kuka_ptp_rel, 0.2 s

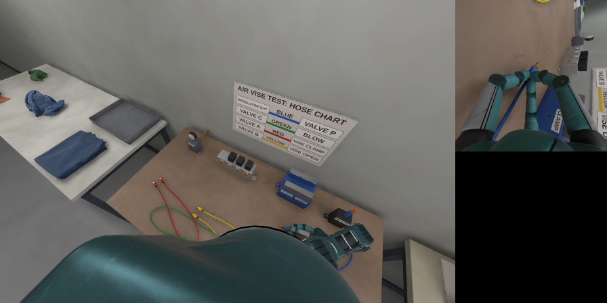R joints 42 33 40 1 -114 -95, 373 -128 49, 4 85 -53, 78 31 55, 4, tips 0 -12 152, 6 3 151, -11 6 153. Torso joints 815. Base. Camera 94 37 842, 52 30 -80, 51 -86 0

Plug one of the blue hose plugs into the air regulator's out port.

PTP_REL {A1 -0.29, A2 -1.22, A3 -0.08, A4 8.31, A5 0.75, A6 9.59}
GRIP(0.0)
